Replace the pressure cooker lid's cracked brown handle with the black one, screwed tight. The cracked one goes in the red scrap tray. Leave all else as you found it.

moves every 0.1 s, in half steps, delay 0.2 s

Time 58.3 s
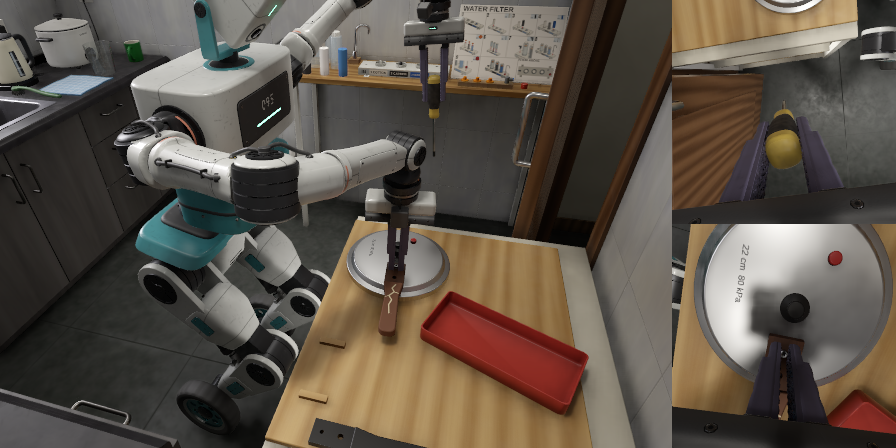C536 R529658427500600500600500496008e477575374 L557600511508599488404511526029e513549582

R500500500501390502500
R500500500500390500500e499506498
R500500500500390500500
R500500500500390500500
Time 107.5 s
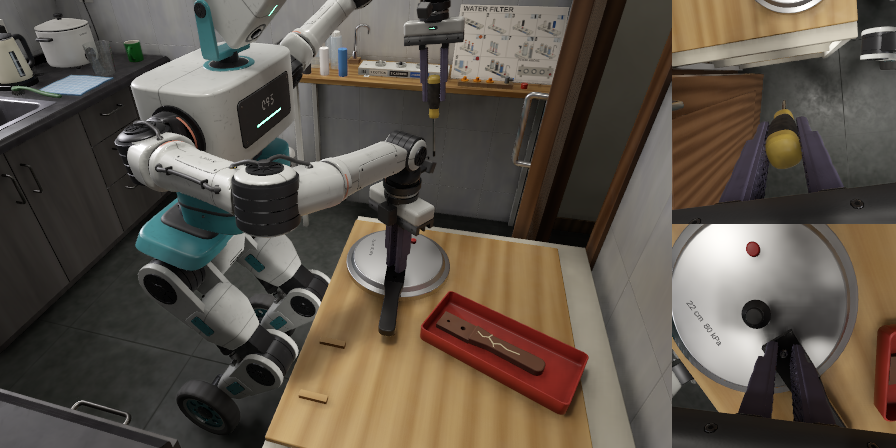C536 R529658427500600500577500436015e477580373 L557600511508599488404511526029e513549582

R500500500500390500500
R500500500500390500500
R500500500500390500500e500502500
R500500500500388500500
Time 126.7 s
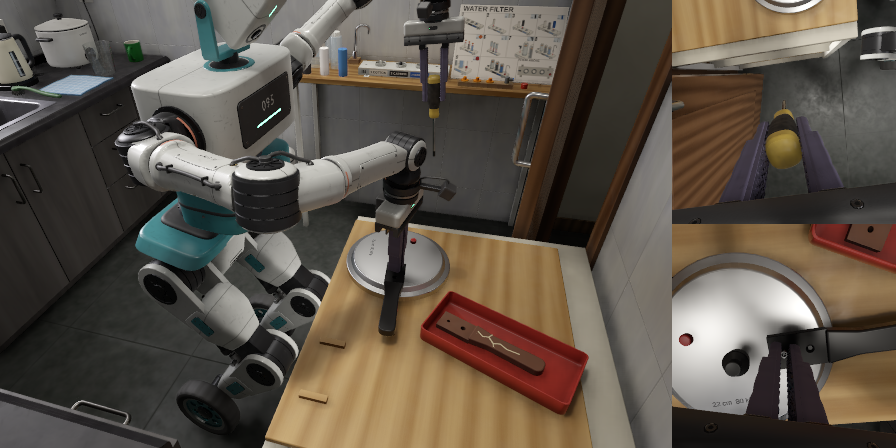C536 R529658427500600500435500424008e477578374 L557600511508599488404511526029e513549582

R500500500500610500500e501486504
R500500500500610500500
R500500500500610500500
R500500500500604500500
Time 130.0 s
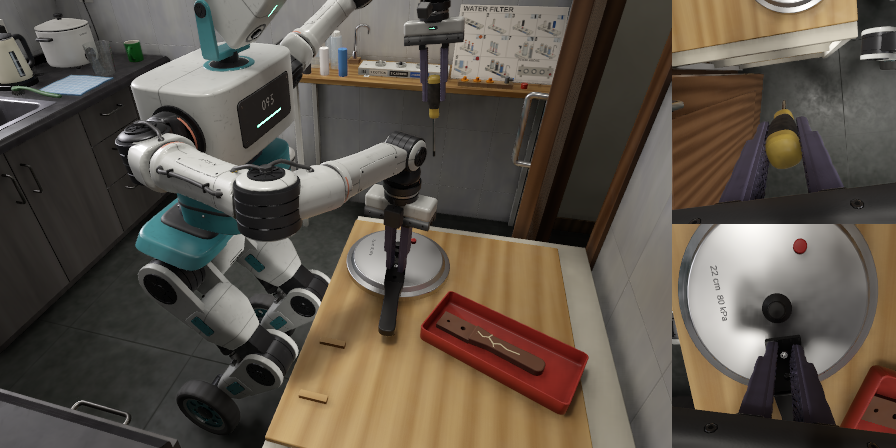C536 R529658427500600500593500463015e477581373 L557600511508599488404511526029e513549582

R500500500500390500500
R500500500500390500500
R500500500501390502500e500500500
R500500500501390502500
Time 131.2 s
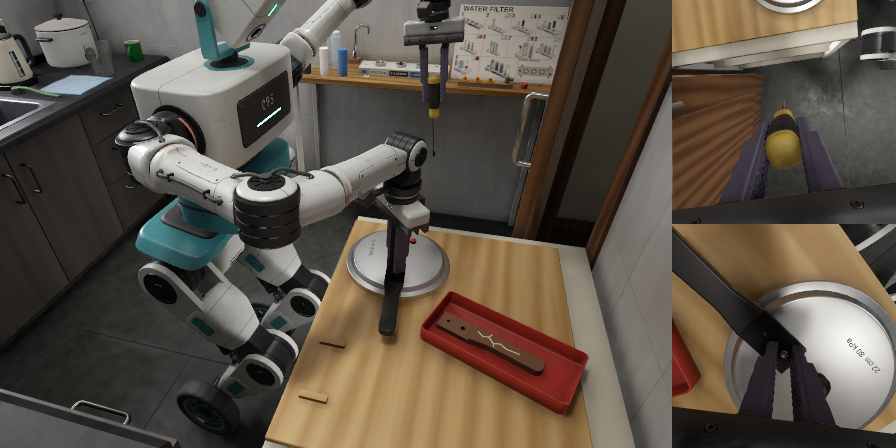C536 R529658427500600500451500587015e477583373 L557600511508599488404511526029e513549582

hold
R500500500499500498492
R500500500
R500500500500500500500
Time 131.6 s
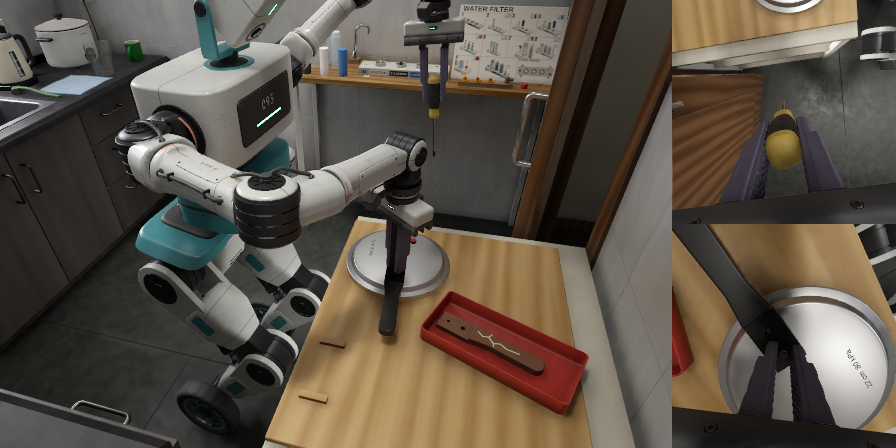C536 R529658427500600500442500581015e477583373 L557600511508599488404511526029e513549582

hold
hold
hold
R500500500500524500500
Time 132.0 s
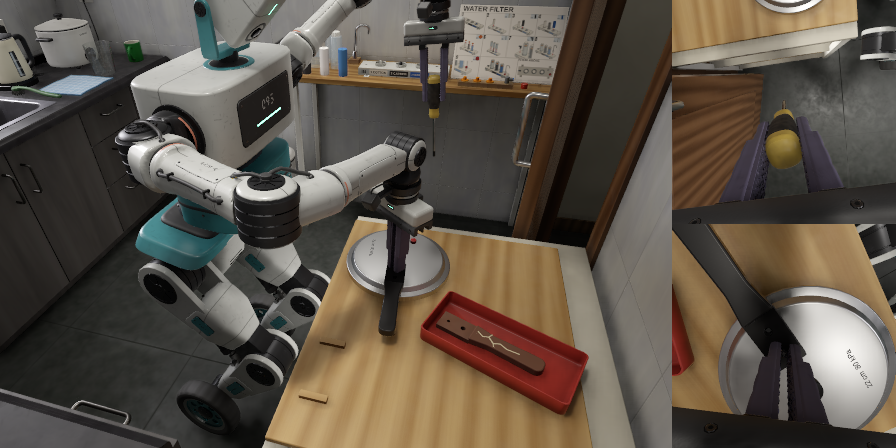C536 R529658427500600500442500581008e477583373 L557600511508599488404511526029e513549582

R500500500500568500497
R500500500500600500500
R500500500500610500500
R500500500500610500500e501490502
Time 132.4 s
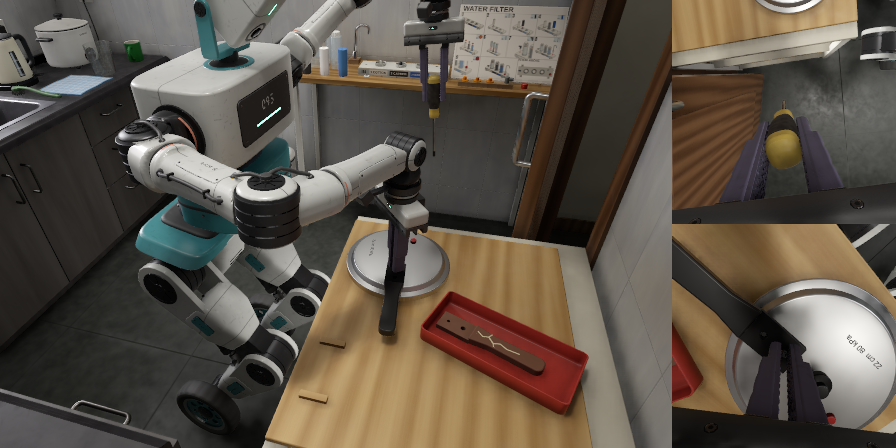C536 R529658427500600500482500598008e477583373 L557600511508599488404511526029e513549582

R500500500500610500500
R500500500500610500500
R500500500500610500500
R500500500500610500500
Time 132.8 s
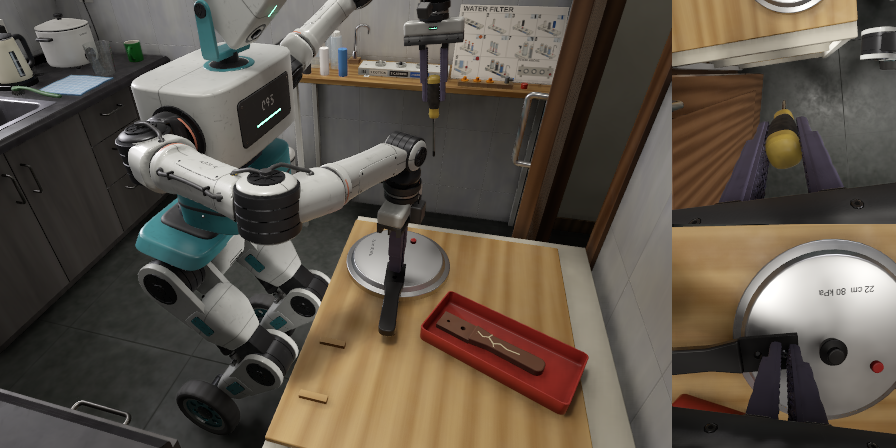C536 R529658427500600500552500586008e477582373 L557600511508599488404511526029e513549582

R500500500500610500500
R500500500500610500500
R500500500500610500500
R500500500500610500500e501488502
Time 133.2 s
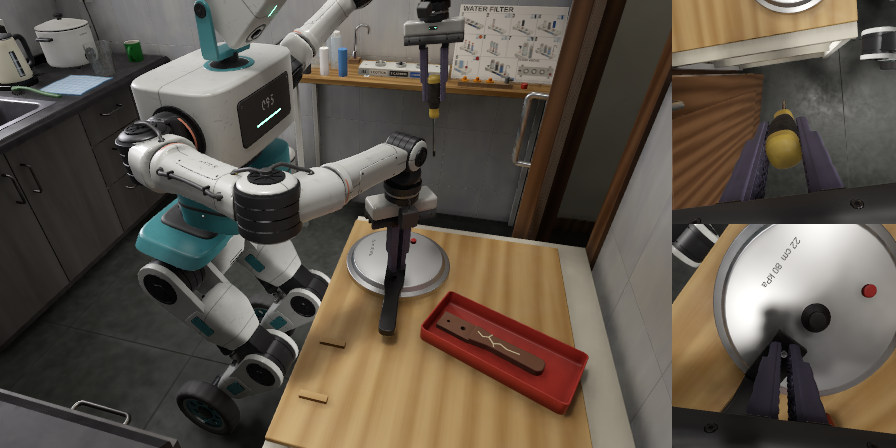C536 R529658427499600500599501510008e477582373 L557600511508599488404511526029e513549582

R500500500499610498500
R500500500499610498500
R500500500500612500500
R501500502500612500500
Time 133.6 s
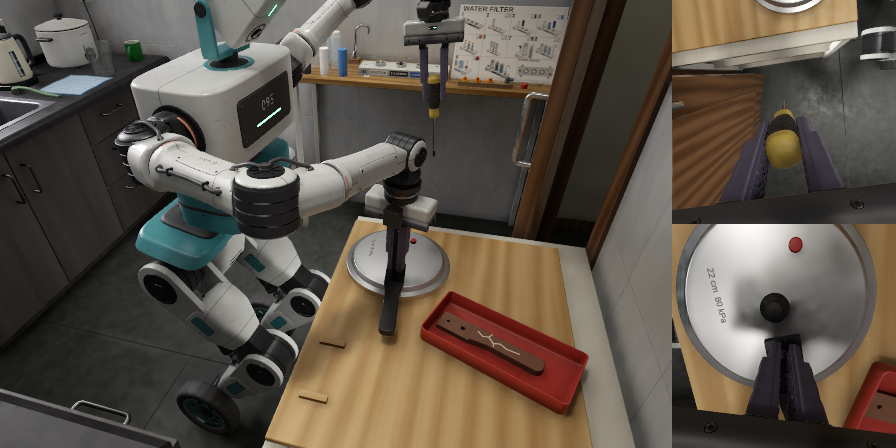C536 R529658427500600500575500434008e477580373 L557600511508599488404511526029e513549582

R500500500500610500500
R500500500500610500500
R500500500500610500500
R500500500499610498500e501486504
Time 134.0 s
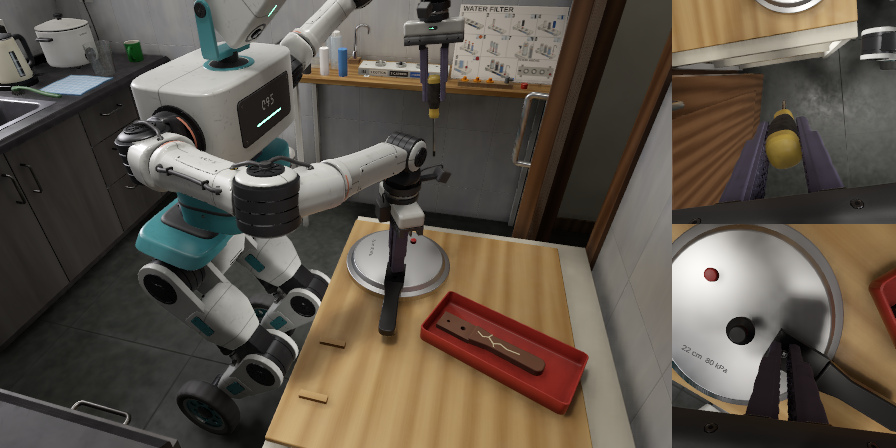C536 R528658427500600500501500400008e477579374 L557600511508599488404511526029e513549582

R500500500499610498500
R500500500500610500500
R500500500500610500500
R500500500500610500500
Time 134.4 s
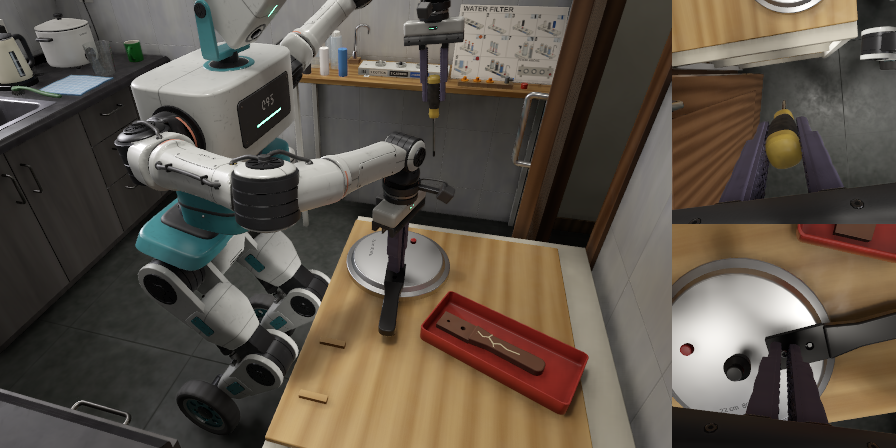C536 R529658427500600500427500432008e477577374 L557600511508599488404511526029e513549582

R500500500500610500500
R500500500500610500500
R500500500500610500500
R500500500500586500500e501488504
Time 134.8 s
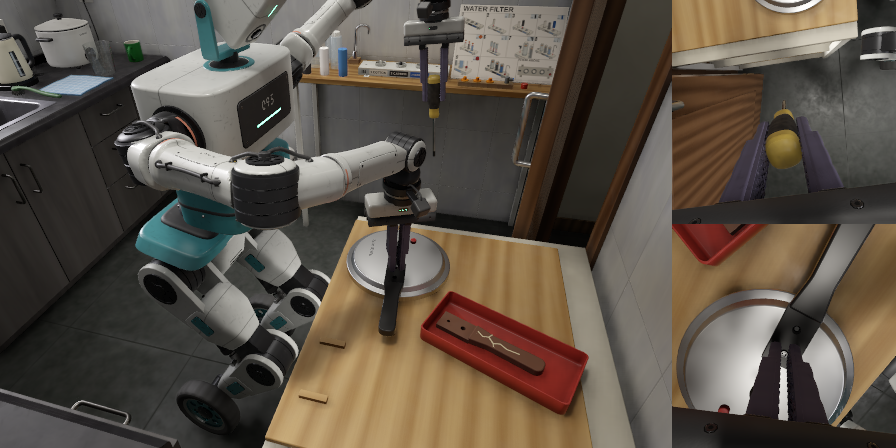C536 R529658427500600500400500507008e477576374 L557600511508599488404511526029e513549582

R500500500500542500500
hold
hold
R500500500500498500507
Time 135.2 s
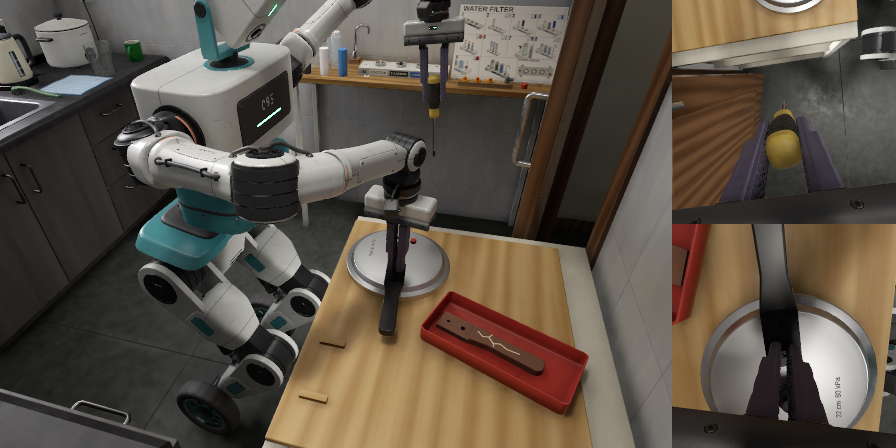C536 R529658427500600500411500545008e477575375 L557600511508599488404511526029e513549582

hold
R500500500500500500500
hold
R500500500500492500500
R500500500500454500500
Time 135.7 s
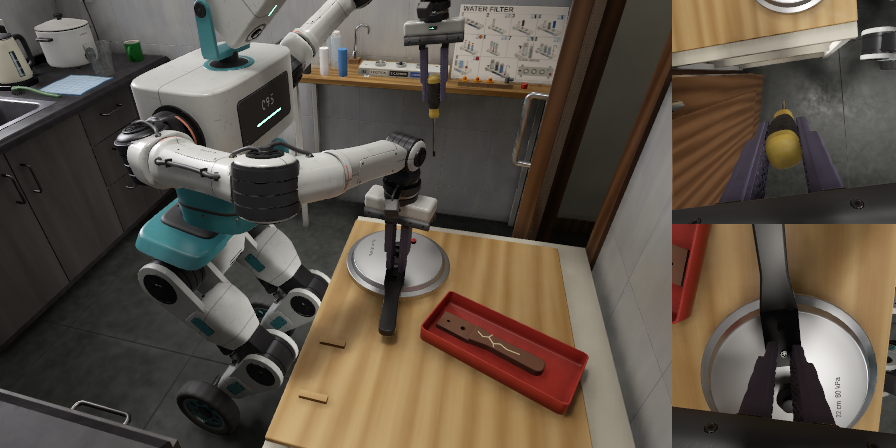C536 R529658427500600500411500545015e477575375 L557600511508599488404511526029e513549582

R500500500500414500500
R500500500500394500500
R500500500500390500500
R500500500500390500500
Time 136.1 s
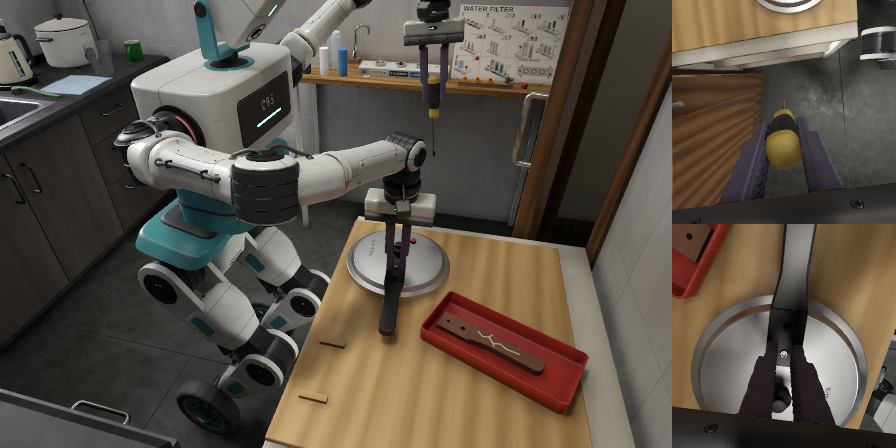C536 R529658427500600500400500503015e477576374 L557600511508599488404511526029e513549582

R500500500500390500500
R500500500500390500500
R500500500500390500500e500502500
R500500500500390500500
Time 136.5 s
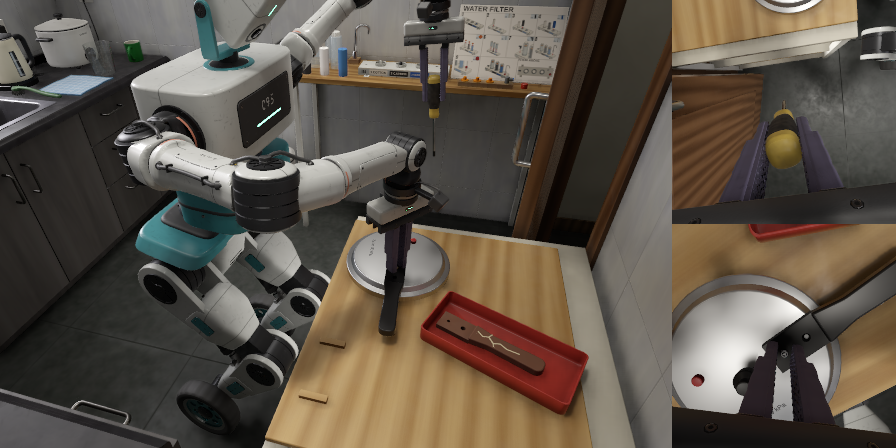C536 R529658427500600500423500436015e477578374 L557600511508599488404511526029e513549582

R500498500500390500500
R500500500500390500500
R500500500500390500500
R500500500500388500500
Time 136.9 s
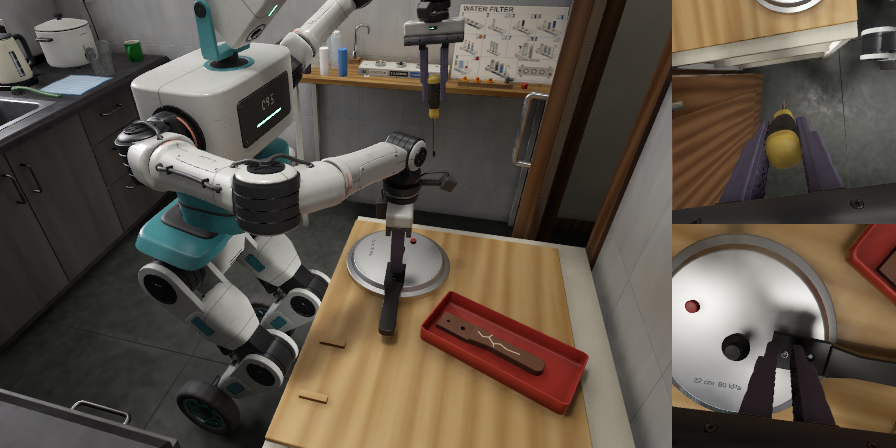C536 R529658427500600500495500400015e477579374 L557600511508599488404511526029e513549582

R500500500500388500500
R500500500500390500500e500500500
R499500498500390500500
R500500500501390502500
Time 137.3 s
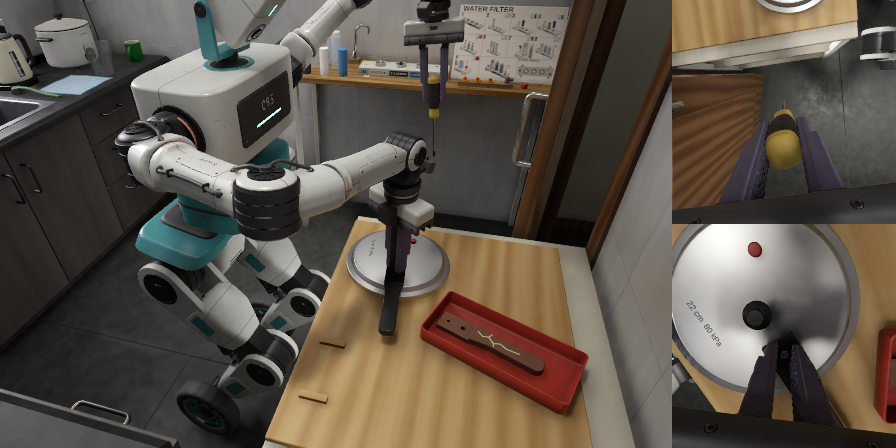C536 R529658427500600500571500430015e477581373 L557600511508599488404511526029e513549582

R500500500501390502500
R500500500500390500500
R500500500500390500500
R500500500500390500500
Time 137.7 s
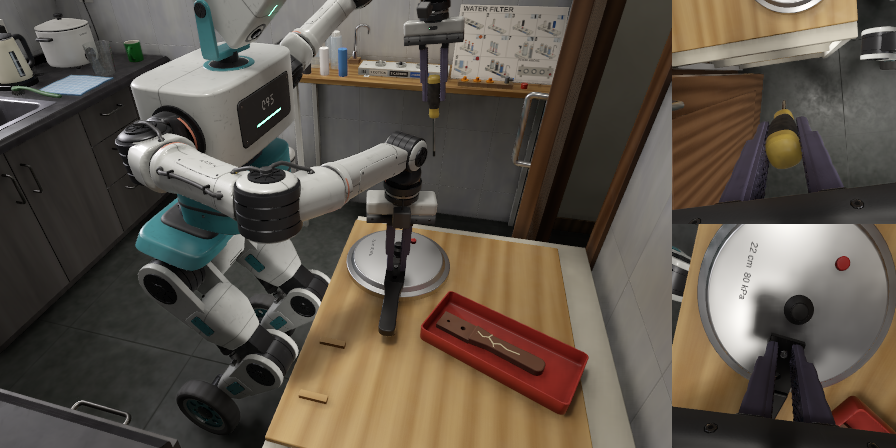C536 R529658427499600500600501504015e477582373 L557600511508599488404511526029e513549582

R500500500500390500500e500500500
R500500500500390500500
R500500500500390500500
R500500500500390500500
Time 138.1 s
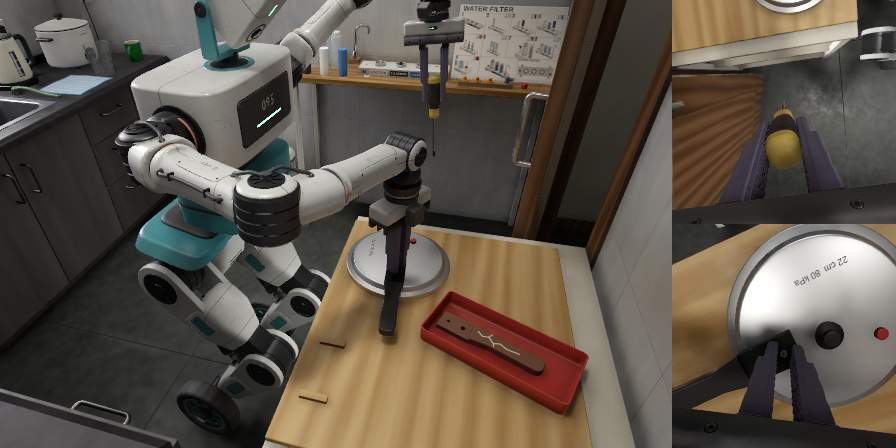C536 R529658427500600500556500583015e477583373 L557600511508599488404511526029e513549582

R500500500500390500500
R500500500500390500500e500498500
R500500500500396500500
R500498500498436501500
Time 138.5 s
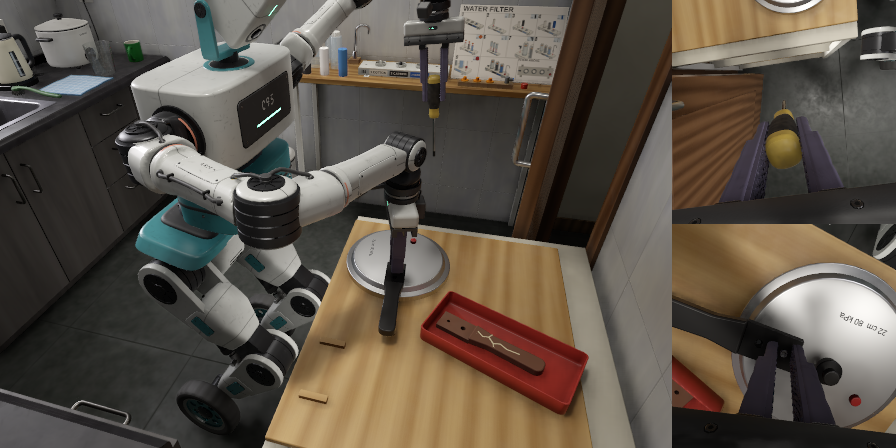C536 R529658427500600500477500597015e477583373 L557600511508599488404511526029e513549582

R500500500498478501500
hold
R500500500500500500492
hold
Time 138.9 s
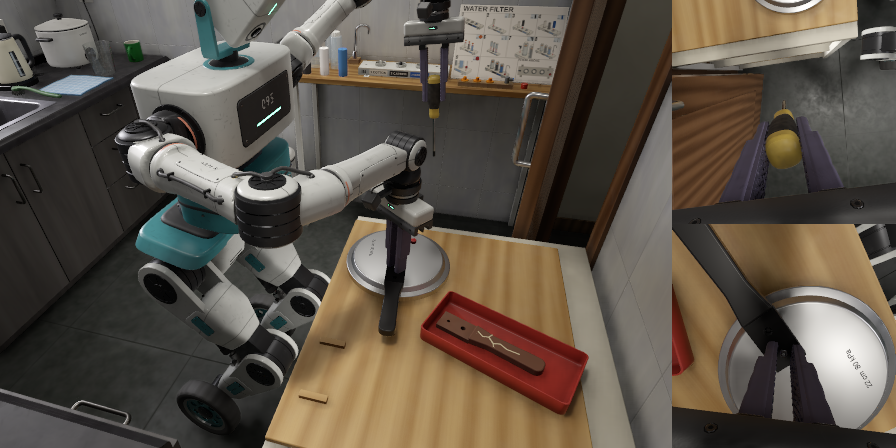C536 R529658427500600500442500581015e477583373 L557600511508599488404511526029e513549582

hold
hold
R500500500500508500500
R500500500500546500497
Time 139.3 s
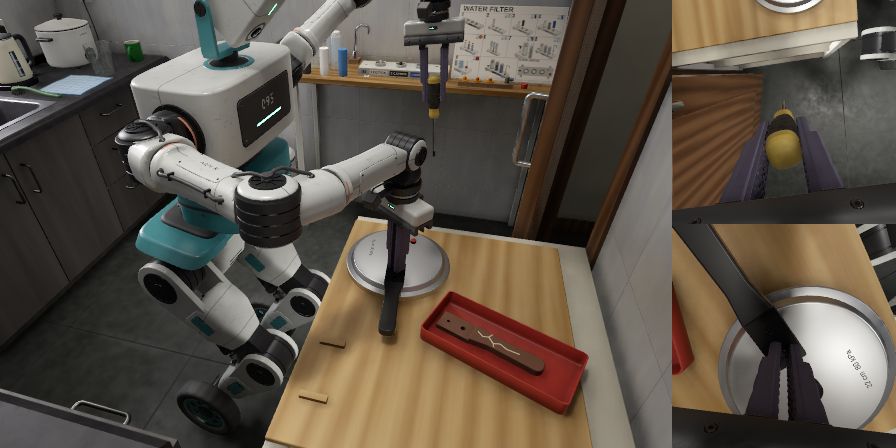C536 R529658427500600499441500581008e477583373 L557600511508599488404511526029e513549582

R500500500500588500500
R500500500500606500500
R500500500500610500500
R500500500499610498500e498490499
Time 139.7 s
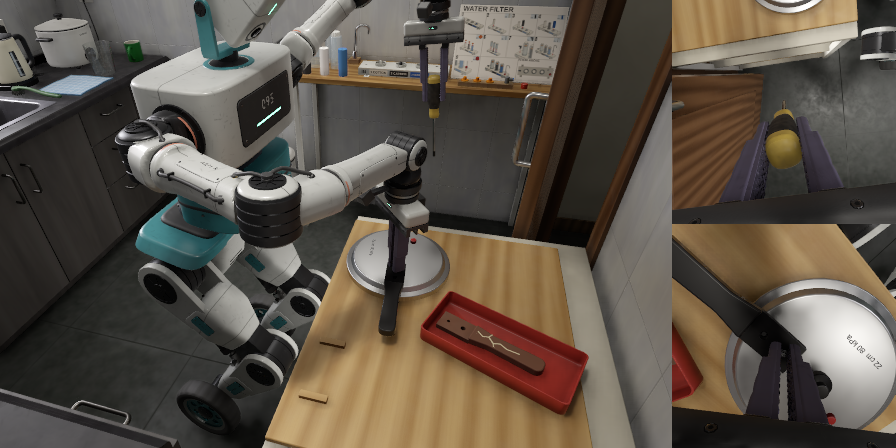C536 R529658427500600500482500598008e477583373 L557600511508599488404511526029e513549582

R498500501499610498500
R498500501500610500500
R498500501502610499500
R500500500502610499500
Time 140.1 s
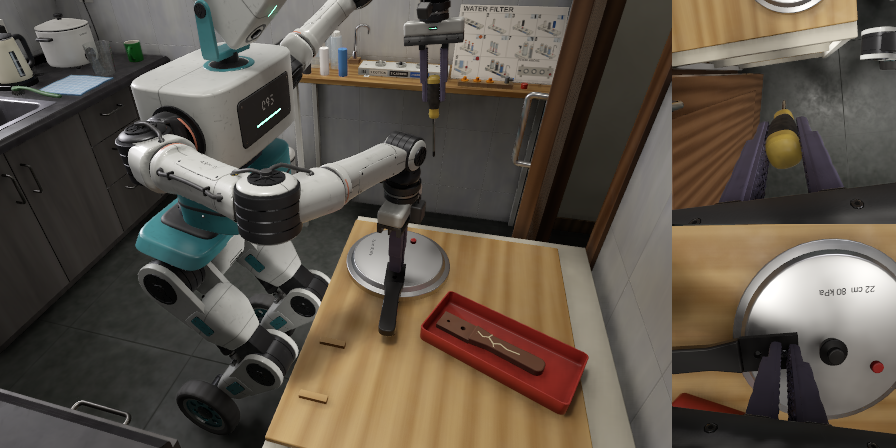C536 R529658427500600499560500580008e477582373 L557600511508599488404511526029e513549582

R501500502500610500500
R501500502500610500500
R501500502500610500500e501490502
R501500502502610499500
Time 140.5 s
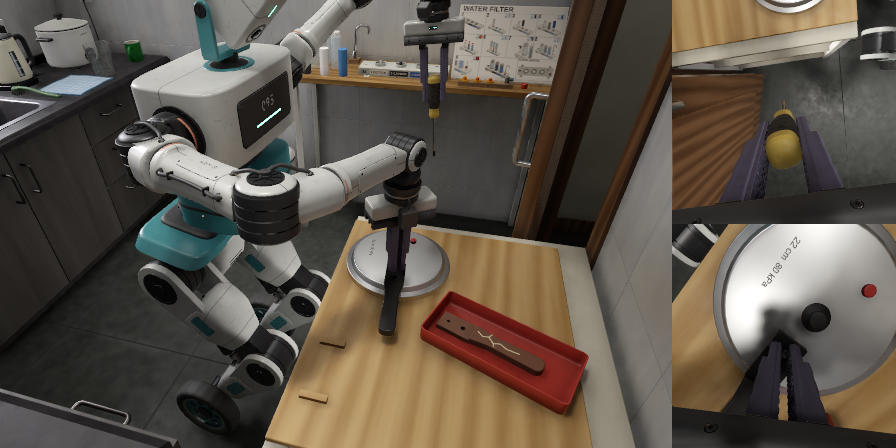C536 R529658427500600500599500510008e477582373 L557600511508599488404511526029e513549582

R501500502500610500500
R500500500500610500500
R500500500500610500500
R500500500499610498500
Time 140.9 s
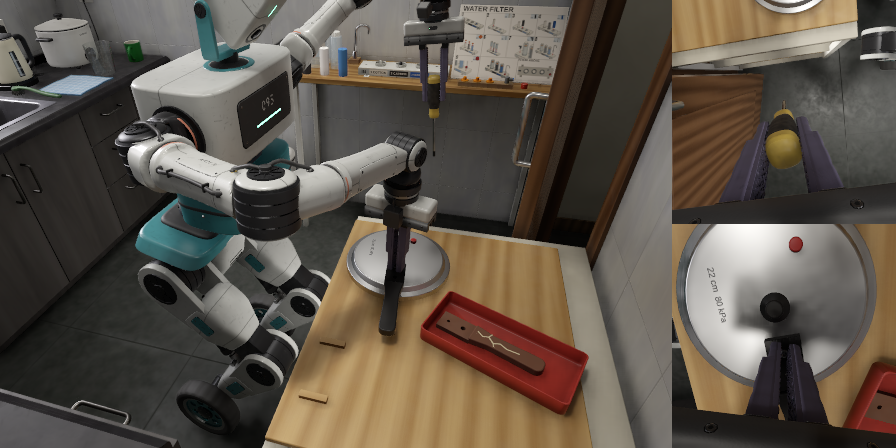C536 R529658427499600500575500434008e477580374 L557600511508599488404511526029e513549582

R500500500499610498500e501490502
R500500500500610500500
R500500500500610500500
R500500500500610500500
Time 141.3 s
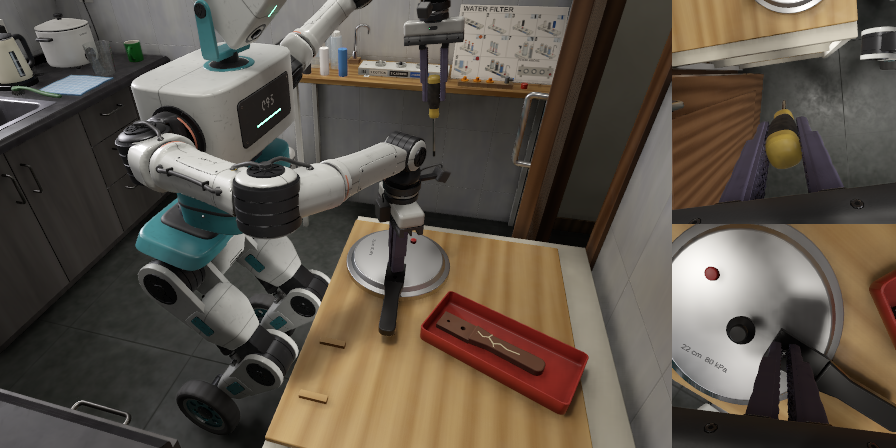C536 R528658427500600500502500400008e477579374 L557600511508599488404511526029e513549582

R500500500499610498500
R500500500500612500500
R500500500500610500500e501488504
R500500500500610500500
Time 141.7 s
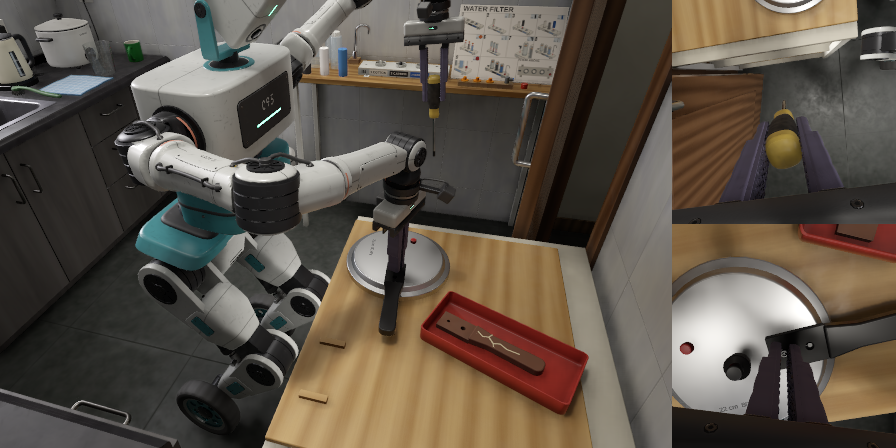C536 R529658427500600500428500431008e477578374 L557600511508599488404511526029e513549582

R499500498500610500500
R499500498500610500500
R499500498498602501500
R499500498498564501500
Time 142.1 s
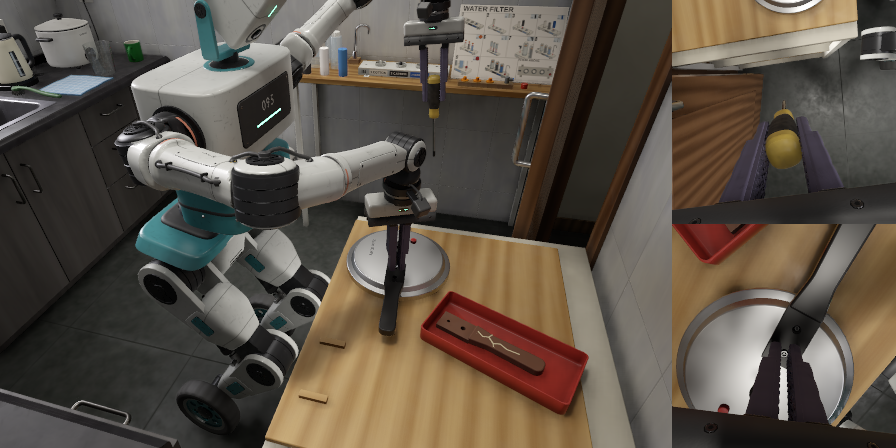C536 R529658427500600500400500507008e477576374 L557600511508599488404511526029e513549582

R499500498500524500500
hold
hold
R500500500500498500511
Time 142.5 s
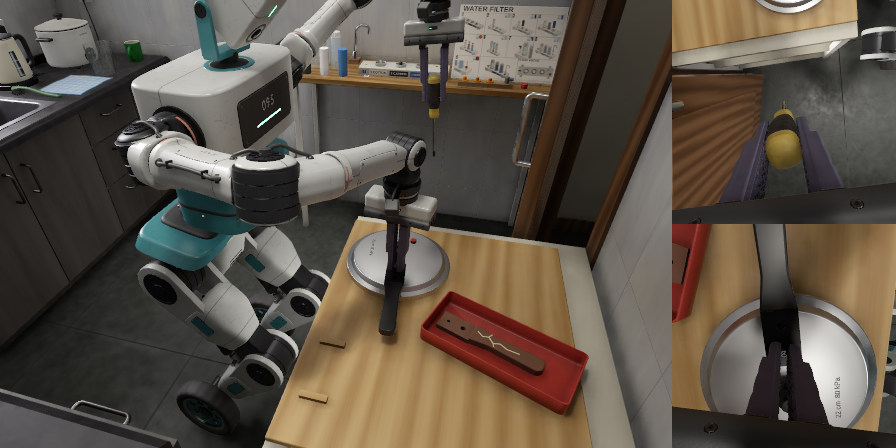C536 R529658427500600500410500545008e477576374 L557600511508599488404511526029e513549582

hold
hold
hold
R500498500500500500503
R500488500
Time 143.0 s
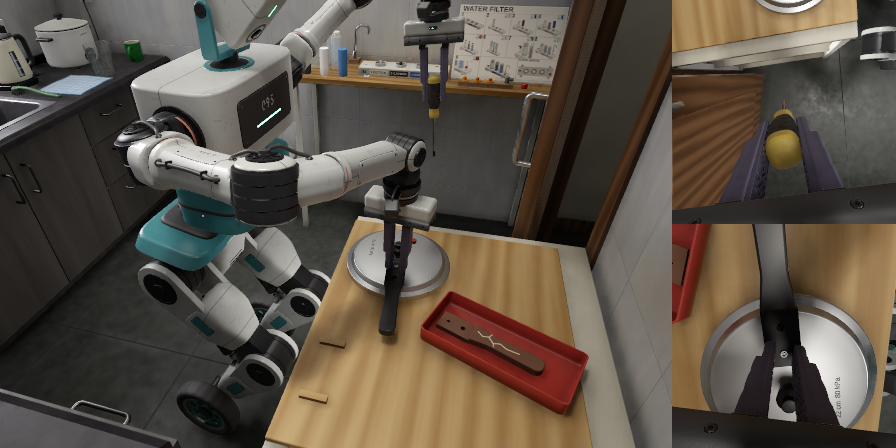C536 R529658427500600500410500544019e477576374 L557600511508599488404511526029e513549582

R500478500500500500508 L499500498
R498466499500494500500 L493502485501506498500
R495458497501488498504 L488504468501516498500
R493464492505474494500 L481506445504528499500
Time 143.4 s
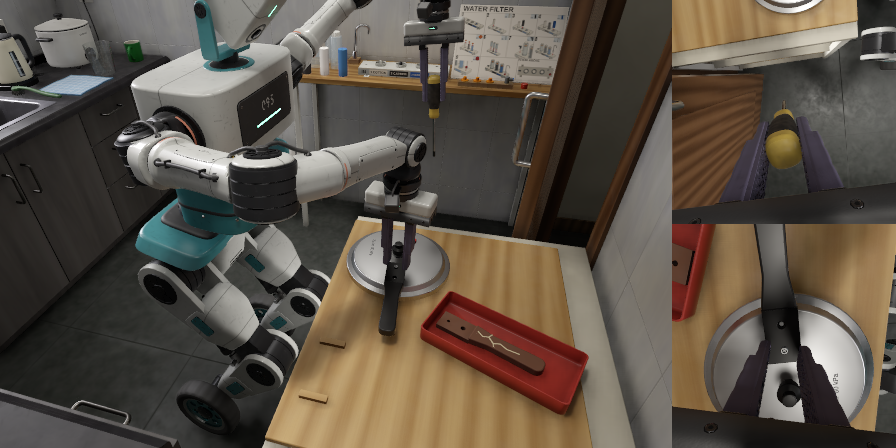C536 R528654427500600500410500543030e476574374 L556600510508599488404511527029e514549581

R490476486508458491504 L475510424506538498500
R487486485509448489500 L471514411505544496500
R485490486509446487504e460502464 L468514407506546498500
R485492484506444486500 L468514407506546498500
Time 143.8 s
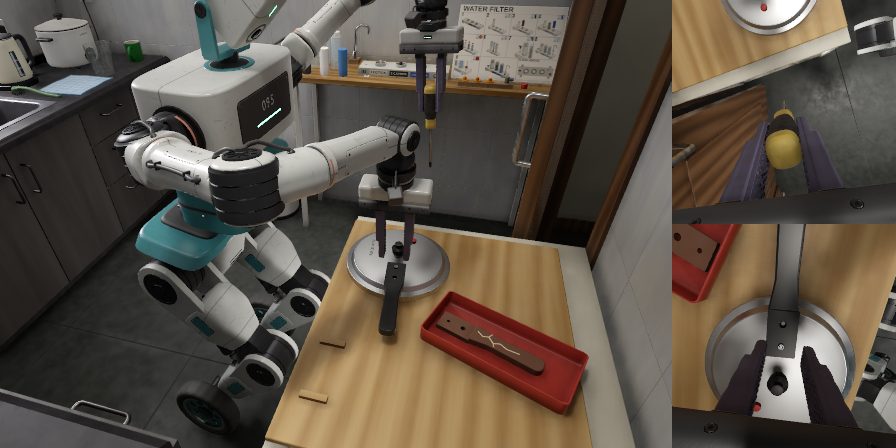C536 R526648424506600506401505516038e469573367 L551603494507599490415511552029e519545570

R487490483506444484504 L468514407504544499500e520482419
R485490484506444484500 L468512407504544499500
R485490486503444482503 L469512409504546499500
R485492486503446480500 L471514409504546499500
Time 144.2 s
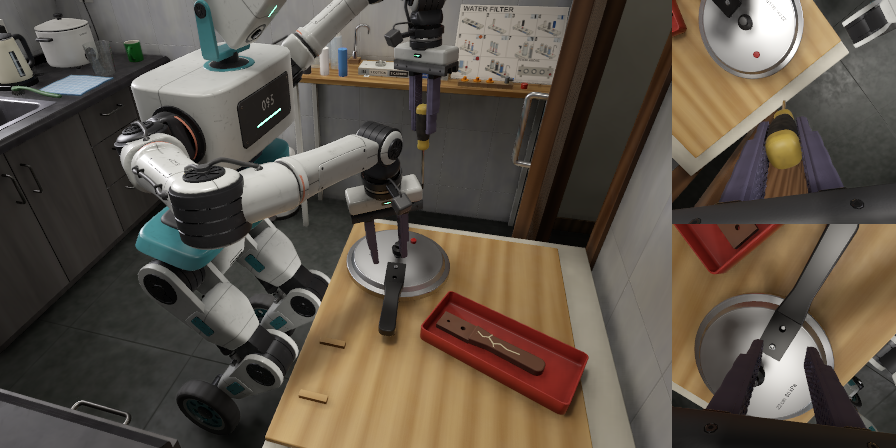C536 R523646421514598515405517475046e460575359 L544606474505600493438509578029e523541552

R485492484502446479504 L471514409504546499500
R485490484502446479500 L468512407504546499500
R485490484499446477504 L468512407504546499500
R487490483497446476500 L472514412502546499500
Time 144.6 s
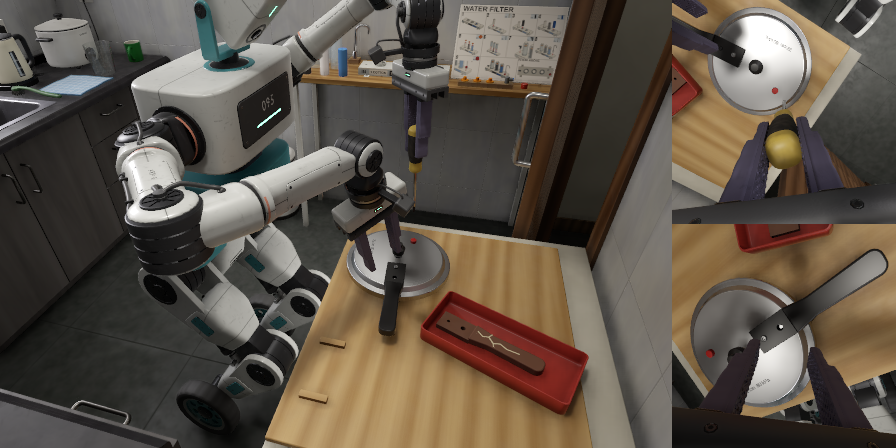C536 R520644418520595522423530444053e451577354 L539608457503600495465506593029e526542537

R487490483496446474504 L473518418502546499500
R485490486496448474500e445510483 L477520432502546501500
R485490484496448472504e443510486 L481524445502544501500
R485490484496448472500e442510488 L484524455502544501500
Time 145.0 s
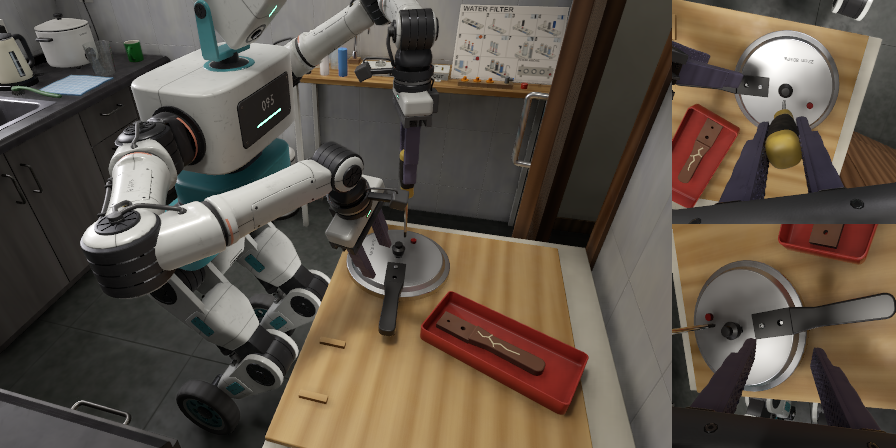C536 R517641414529591531463540416061e437582349 L532613436501600498504502600029e525547513

R485490484493450471503 L487524462502542501500
R487488483493452469500 L490520474502532499500
R487490485492452467500 L495512483500520500500
R489498491490452467500 L497504490500510500500
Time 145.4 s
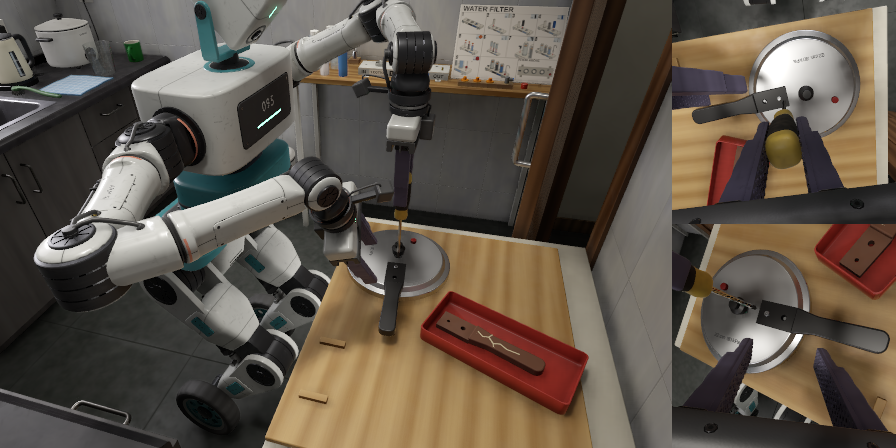C536 R514639410535585539506540408068e424584347 L529618428500600500533500594029e524552503

R494508493488454466500 L499500498
R498516499489454464500
R501522502489454464503
R502524501487458464500
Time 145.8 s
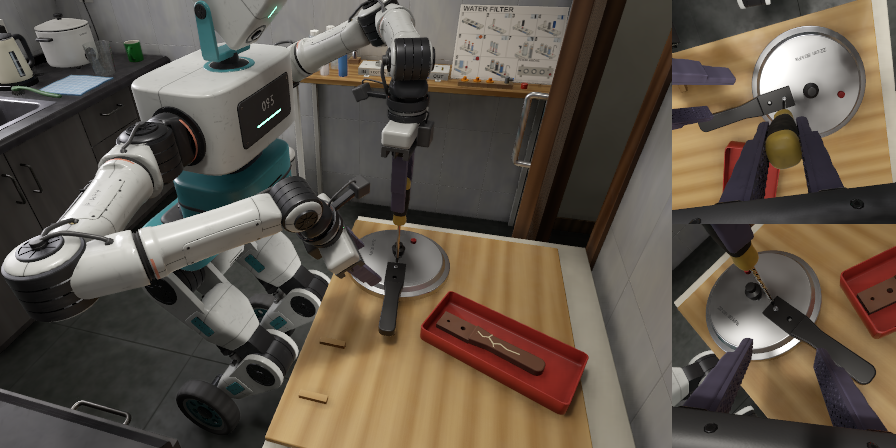C536 R512640409542578546546526415068e415588347 L528619427500600500537500593029e524553502

R502522501487462464500
R501516502489470472500
R500510500493482483500
R501504502496492493500
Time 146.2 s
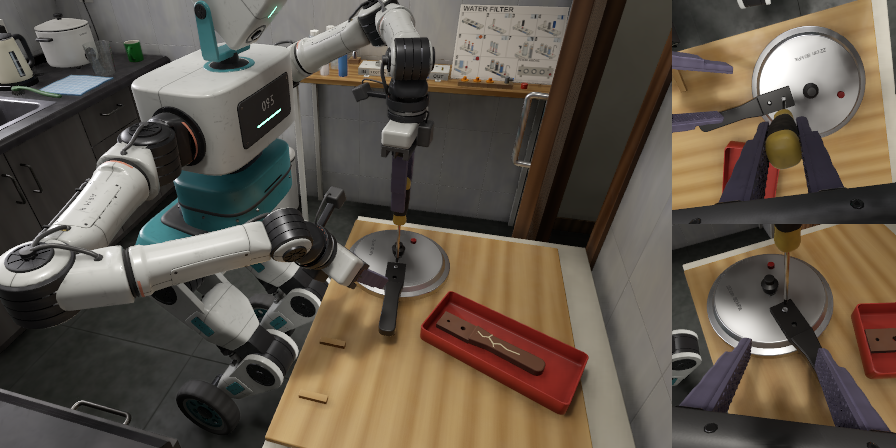C536 R512645409547571552572504430071e411590347 L528619427500600500537500593029e524553502

R501502502
hold
R500500500500500500500
hold
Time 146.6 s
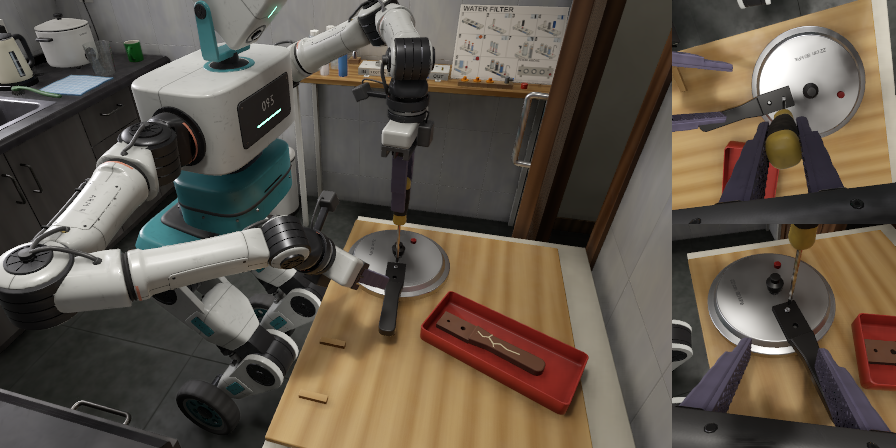C536 R513645409547571553574500433071e411591347 L528619427500600500537500593029e524553502

hold
L500502500
L500506500
L500508500
L500506500
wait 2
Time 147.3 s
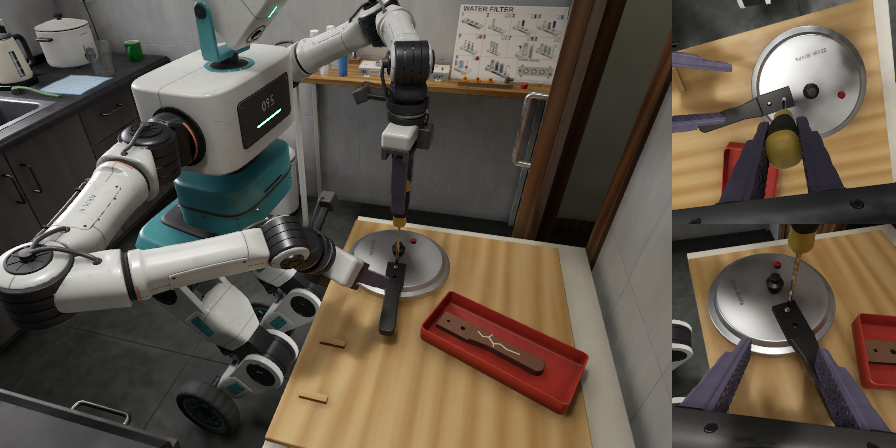C536 R513645409547571553574500433071e411591347 L528620427500600500537500593029e524553502

L498500501
hold
L500500500
L500504500
L500510500
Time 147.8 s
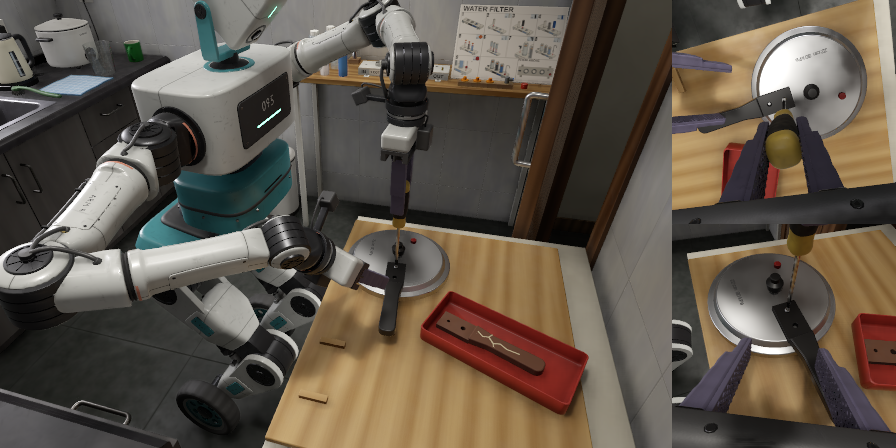C536 R513645409547571553574500433071e411591347 L528620427500600500537500593029e524553502

L500514500
L501514502500506500500
L500516500500532500500
L502518499500562500500
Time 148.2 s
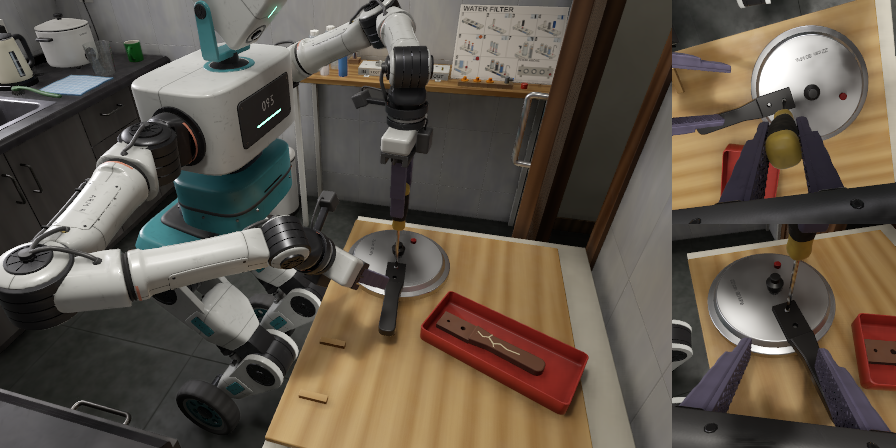C536 R512645409547571553574500433071e411591347 L528622427500600500537500593029e525554502

L502520499501576502500
L502520501501578502500
L501518502500580500500
L501518502500580500500
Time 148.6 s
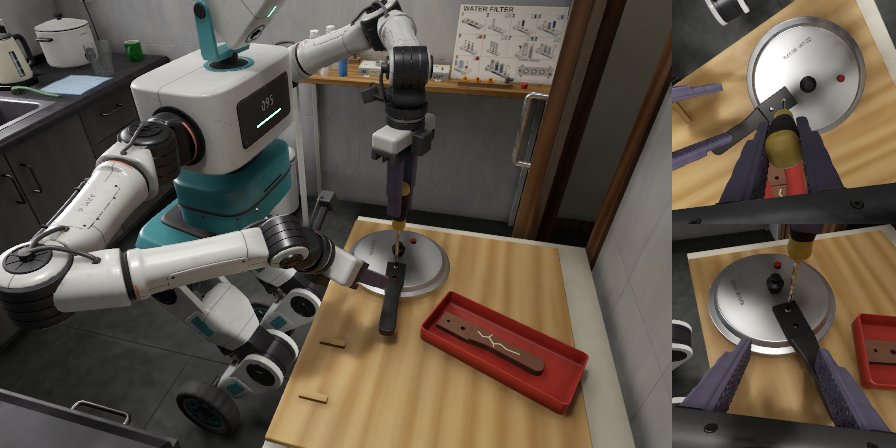C536 R512645409547571552574500433071e411591347 L528622427500600500574500568029e526557502

L500518500502580499500
L502520499502580499500
L502518499502578499500
L502518501500578500500
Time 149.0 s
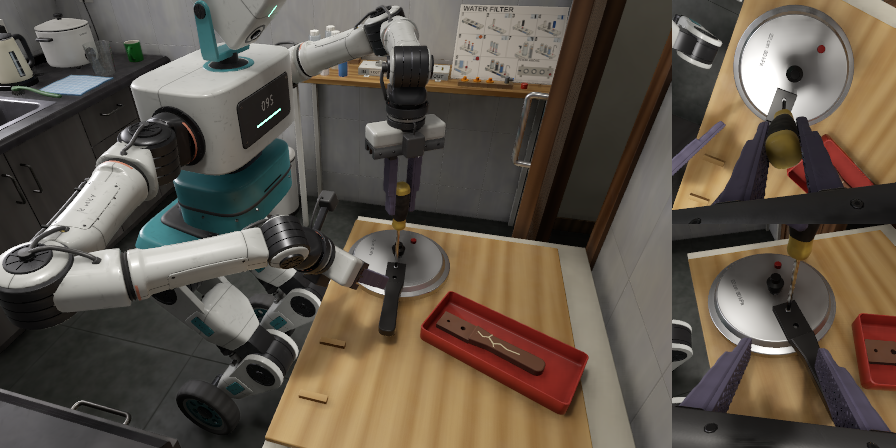C536 R512645409547571552574500433071e411591347 L528622427500600500599500515029e527560502

L502520501500580500500
L502520501502580499500
L502518499502578499500
L502520499502580499500
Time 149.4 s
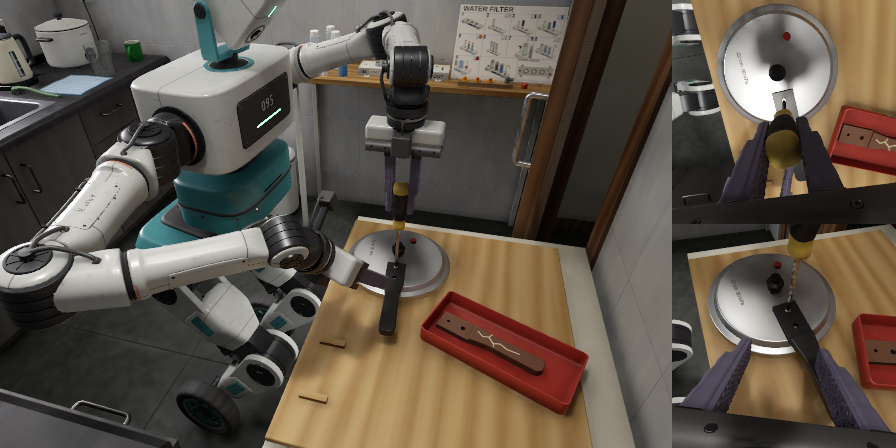C536 R512645409547571552574500433071e411591347 L528622427500600499591500458029e528562502

L502520499502580499500
L502518499502580499500
L502518501502578499500
L502520501500578500500
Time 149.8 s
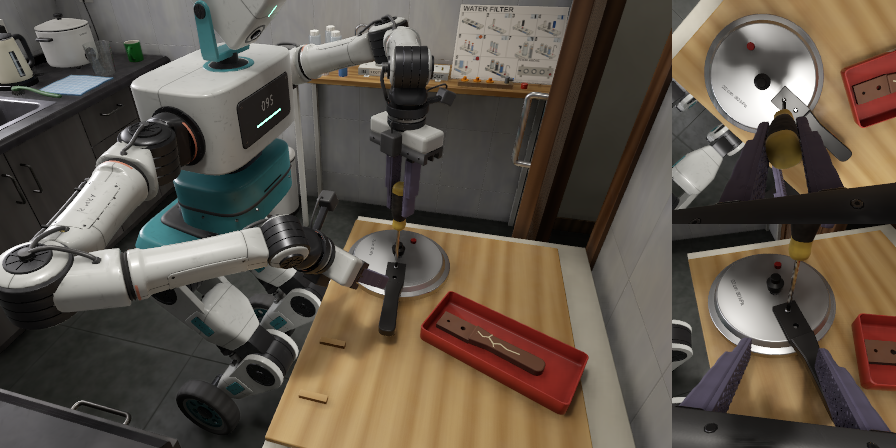C536 R512645409547571552574500433071e411591347 L528622427500600500552500415029e529564502

L502520501500580500500
L502520499502580499500
L502518499501580498500
L500520500501580498500
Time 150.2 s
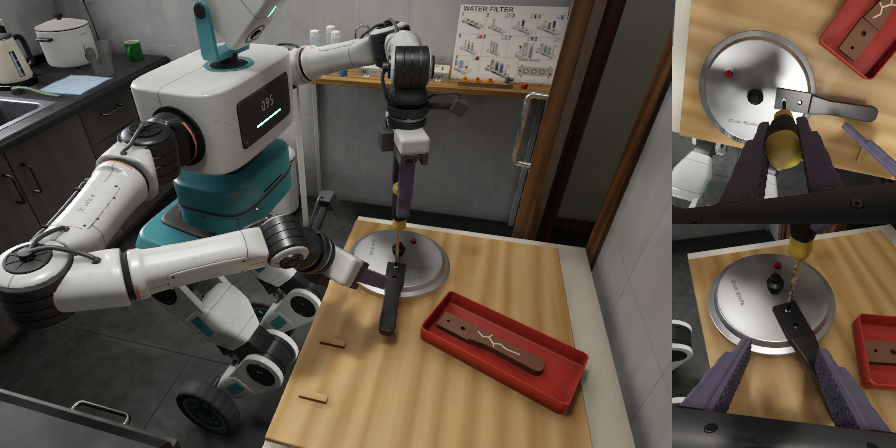C536 R512645409547571552574500433071e411591347 L529622427500600499496499400029e530567502

L502520499502578499500
L502518499502578499500
L502520499502580499500
L502520499500580500500
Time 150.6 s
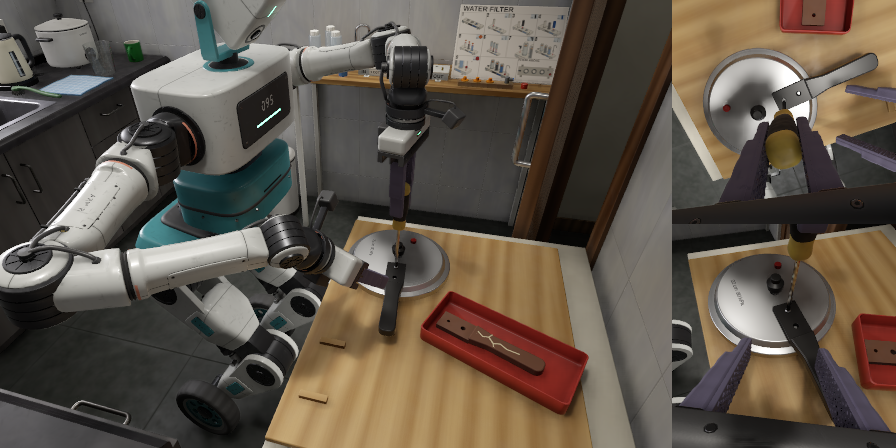C536 R512645409547571552574500433071e411591347 L529622427500600500447500415029e530568501

L502520499500578500500
L502520499499574498500
L500520500501548498500
hold
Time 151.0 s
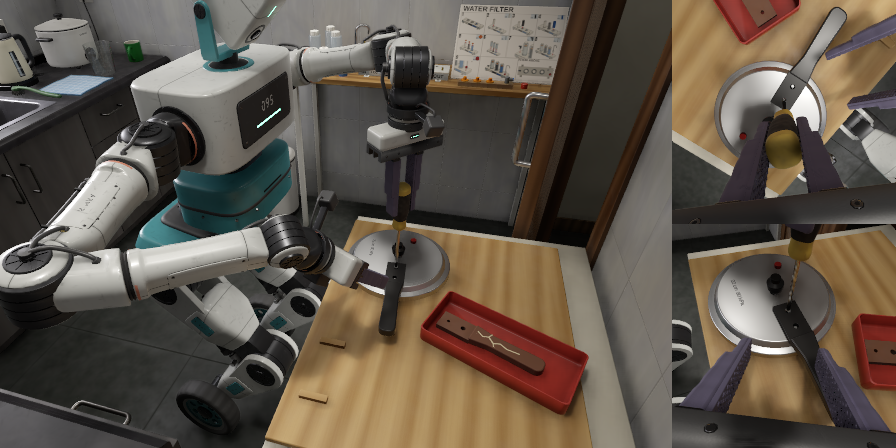C536 R512645409547571552574500433071e411591347 L529622427500600499407500464029e530569501

hold
hold
L502514499
L502508499
L502498499500500500500
